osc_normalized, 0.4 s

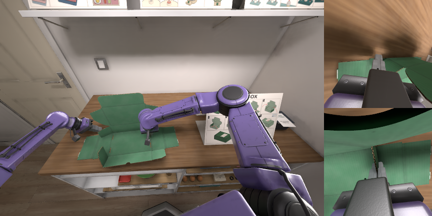R 518 -76 37, 28 -4 -96, -15 -99 0, 6. L 641 225 41, 17 -54 -82, -15 -84 52, 0. Base. Head -18 43. Camera 128 -26 609, 70 -23 -68, -31 -95 0

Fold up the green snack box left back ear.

[0.000, 0.000, 0.000, 0.000, 0.000, 0.000, 1.00, -0.299, -0.085, 0.003, 0.070, -0.106, 0.052, 1.00, 0.000, 0.000, 0.000, 0.000, 0.000]
